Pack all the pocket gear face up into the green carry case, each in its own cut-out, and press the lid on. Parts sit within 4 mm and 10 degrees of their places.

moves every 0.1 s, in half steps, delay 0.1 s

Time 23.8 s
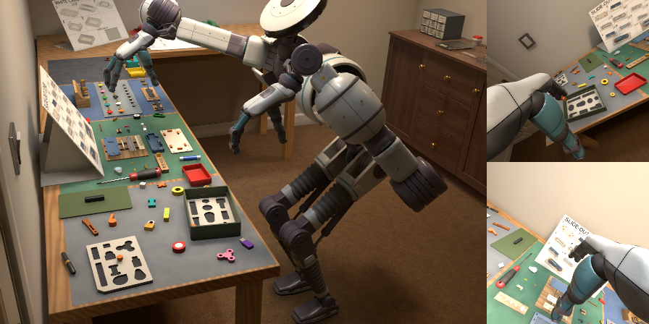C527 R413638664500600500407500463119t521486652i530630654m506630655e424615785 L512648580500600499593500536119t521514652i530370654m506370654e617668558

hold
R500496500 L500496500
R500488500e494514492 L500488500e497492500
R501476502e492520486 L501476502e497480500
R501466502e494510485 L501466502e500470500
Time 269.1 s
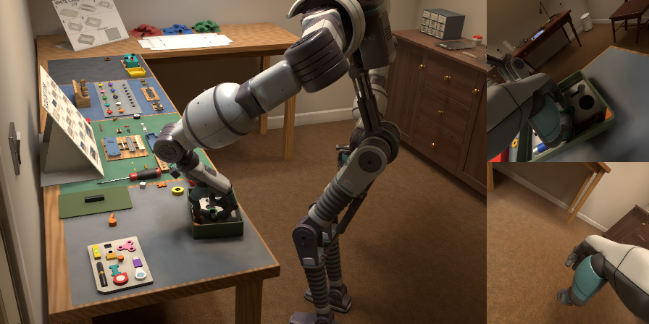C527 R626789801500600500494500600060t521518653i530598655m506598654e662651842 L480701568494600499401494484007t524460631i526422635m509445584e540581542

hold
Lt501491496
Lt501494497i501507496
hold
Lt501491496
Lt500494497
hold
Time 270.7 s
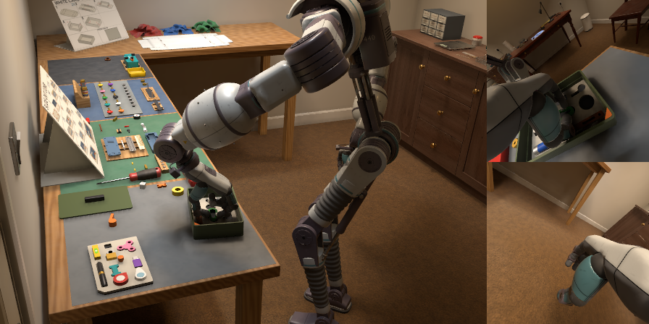C527 R626789801500600500494500600060t521518653i530598655m506598654e662651842 L480701568494600499401494484006t524460631i526421635m509445584e540581542

hold
hold
Lt501491496
Lt501494497
hold
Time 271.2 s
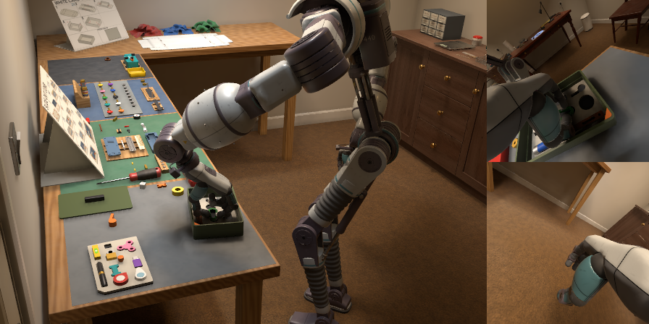C527 R626789801500600500494500600060t521518653i530598655m506598654e662651842 L480701568494600499401494484006t524460631i526421635m509445584e540581542

hold
Lt501492496
Lt501494497
hold
Lt501492496
Lt501494497
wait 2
Lt501492496
Lt501494497
hold
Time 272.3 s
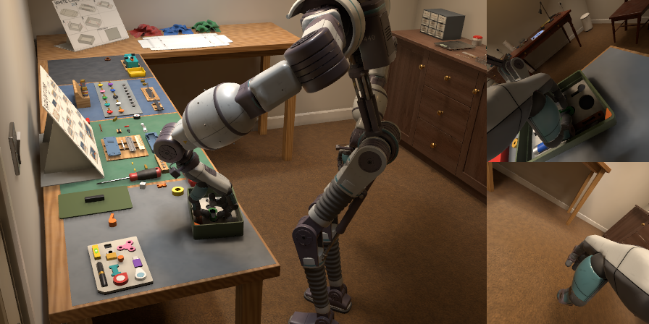C527 R626789801500600500494500600060t521518653i530598655m506598654e662651842 L480701568494600499401494484006t524460631i526421635m509445584e540581542

Li501508496
Lt501492496
Lt501494497
hold
Lt501492496
Lt501494497
hold
Lt501491495
Lt501494497
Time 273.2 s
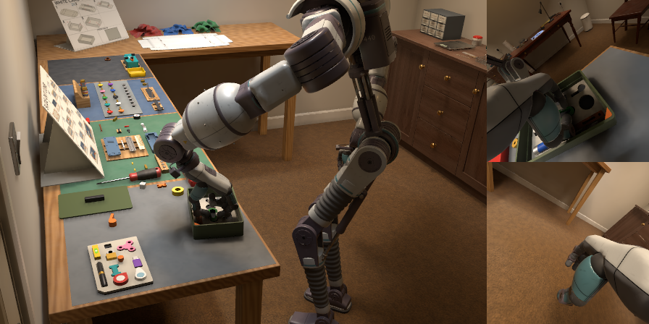C527 R626789801500600500494500600060t521518653i530598655m506598654e662651842 L480701568494600499401494484006t524460631i526421635m509445584e540581542

Lt501491495
Lt500494497
hold
hold
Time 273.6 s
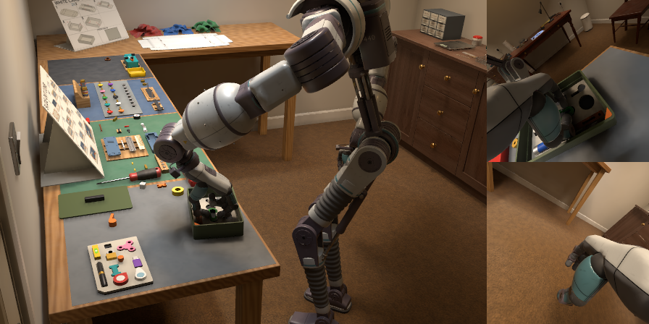C527 R626789801500600500494500600060t521518653i530598655m506598654e662651842 L480701568494600499401494484006t524460631i526421635m509445584e540581542

hold
hold
hold
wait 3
Lt501494499i501506497m500501504
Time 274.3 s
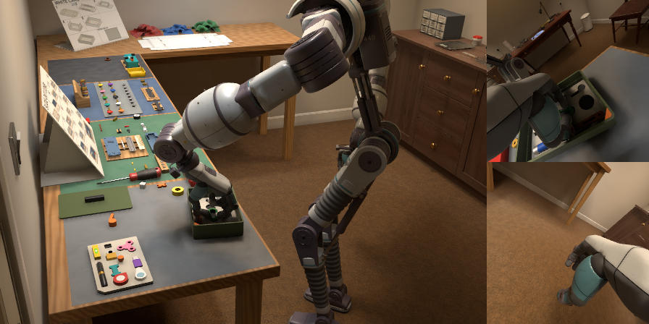C527 R626789801500600500494500600060t521518653i530598655m506598654e662651842 L480701568494600499401494484006t524460631i526421635m509445584e540581542

Lt500497501i500503499m500501508
Lt501497500i501504499m500500504
L500500500m500500497
L500498500t501499500i501502500m500500496
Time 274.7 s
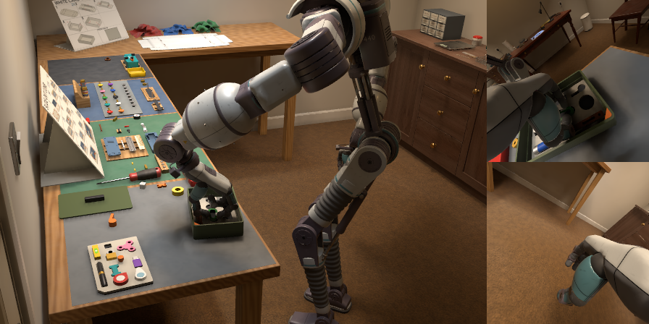C527 R626789801500600500494500600060t521518653i530598655m506598654e662651842 L480701568494600499401494484006t524460632i526421635m509446588e540581542

Li500501500m500500496
hold
Li500502499
hold
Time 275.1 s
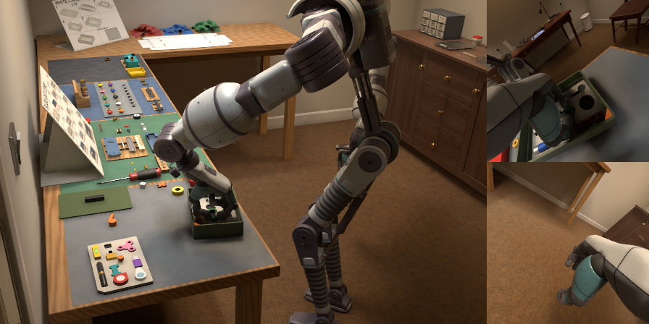C527 R626789801500600500494500600060t521518653i530598655m506598654e662651842 L480701568494600499401494484006t524460633i526422635m509446584e540581542

hold
L502500499500494500500
L505500496500490500500
L504500495500492500500
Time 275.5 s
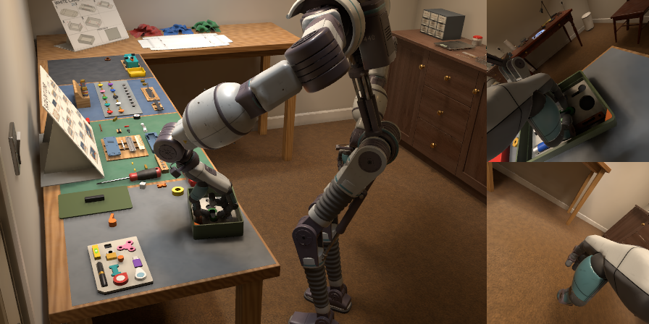C527 R626789801500600500494500600060t521518653i530598655m506598654e662651842 L480701568494600499402494481006t524460633i526422635m509446584e540581542

L502500499
hold
hold
hold
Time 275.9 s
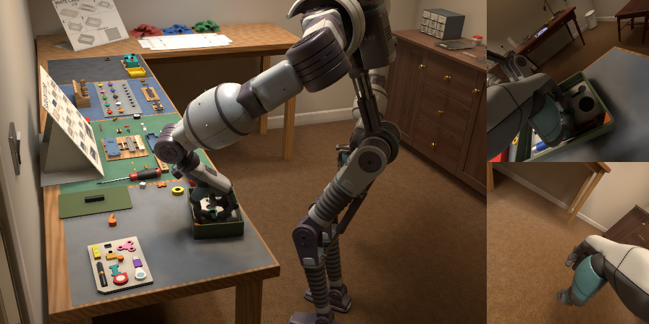C527 R626789801500600500494500600060t521518653i530598655m506598654e662651842 L481701568494600499402494479006t524460633i526422635m509446584e541580542

L503500500
hold
L503500500
hold
hold
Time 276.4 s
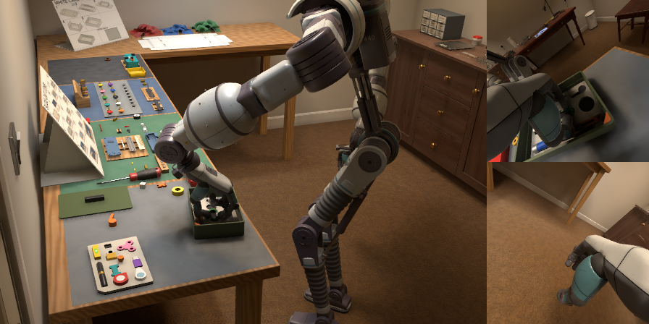C527 R626789801500600500494500600060t521518653i530598655m506598654e662651842 L481701568494600499402494479006t524460633i526422635m509446584e541580542

hold
hold
L500498500
L500496500
L503496500
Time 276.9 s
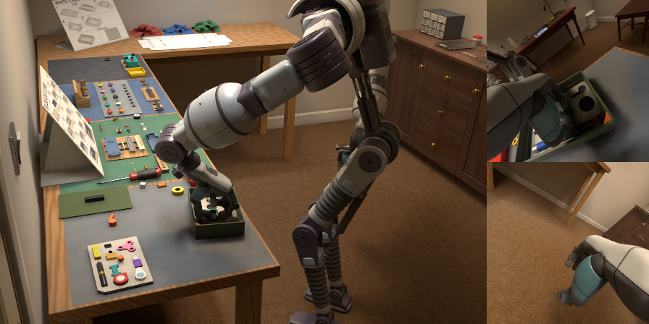C527 R626789801500600500494500600060t521518653i530598655m506598654e662651842 L481701568494600499402494479006t524460633i526422635m509446584e541580542

hold
L503500500
hold
hold
hold
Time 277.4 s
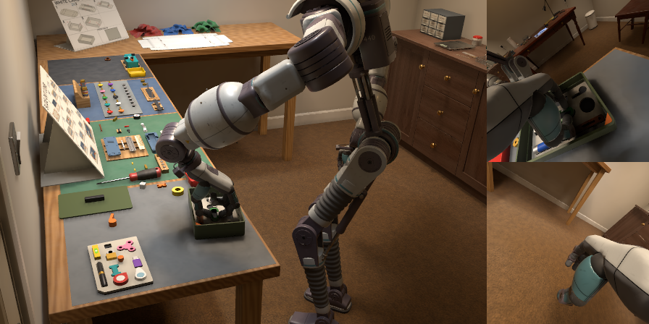C527 R626789801500600500494500600060t521518653i530598655m506598654e662651842 L482700568494600499402494479006t524460633i526422635m509446584e542580542

hold
L500502500t500498499i500501500m500500501
Lt500499500m500500501
Lt500501500i500499500m500500499
Lm500500499
Lt500502500i500498500
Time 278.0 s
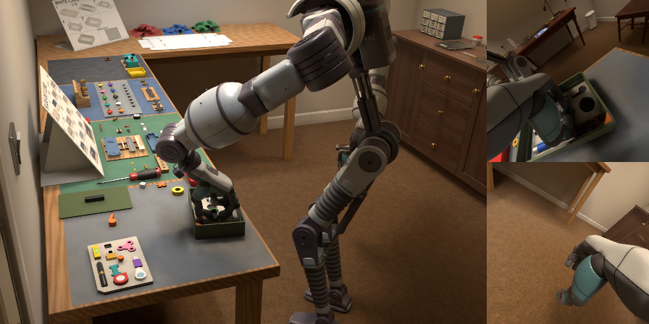C527 R626789801500600500494500600060t521518653i530598655m506598654e662651842 L482701568495600499402494479007t524461633i526422635m509446584e542580542

Lt500502500
Lt500502500i500498500
Li500498500
Lt500502500
Li499497500
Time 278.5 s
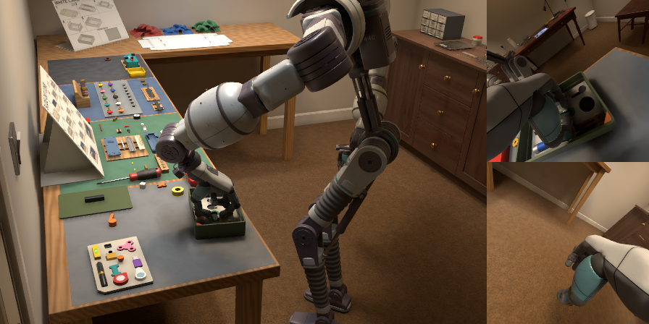C527 R626789801500600500494500600060t521518653i530598655m506598654e662651842 L482701568495600499402494479008t524462632i526420635m509446584e542580542

Lt500503501
Lt500503501
Lt500503501i500498500
hold
Lt500503501
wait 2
L500482500t500503500
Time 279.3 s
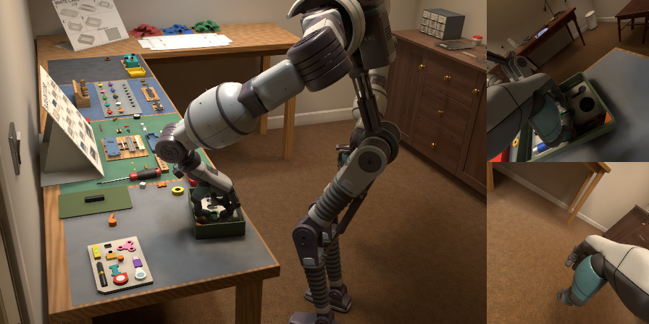C527 R626789801500600500494500600060t521518653i530598655m506598654e662651842 L482701568495600499402495479010t525463633i526419635m509446584e541580542

L500460500
L500438500t500503500i500501500
L500430500t500501500m500500502e539490496
L498442501t500499500m500500505
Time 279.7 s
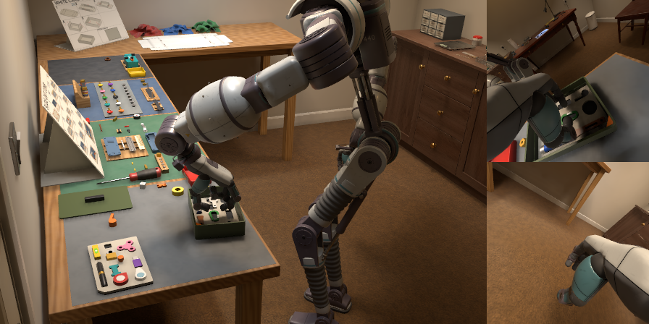C527 R625789801500600500494500600060t521518653i530598655m506598654e662651842 L482691568494600499402494479014t524466633i526418635m509446584e547577541

L500462500m500500506
L498480501m500500505
Lm500500504
L500498500
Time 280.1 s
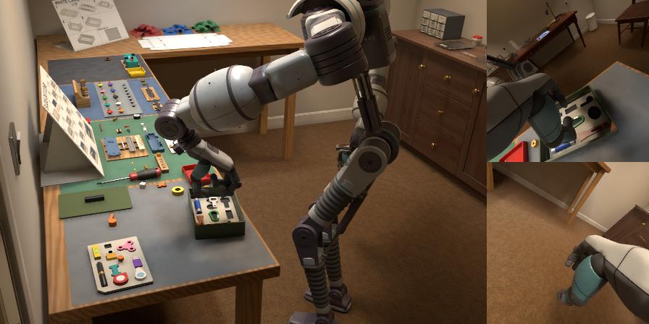C527 R626789801500600500494500600060t521518653i530598655m506598654e662652842 L482684568494600499402494479012t524465633i526419635m509446591e550577541

hold
hold
hold
Li500500501
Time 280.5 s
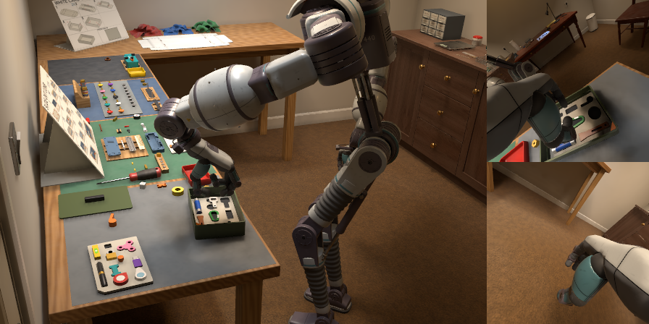C527 R626789801500600500494500600060t521518653i530598655m506598654e662652842 L482684568494600499402494479012t524465633i526419635m509446593e550577541

Lt500503505i499495507
Lt500516516i496480517
Lt502535520i496463518
Lt499538514i498464510
Lt498529503i500475499
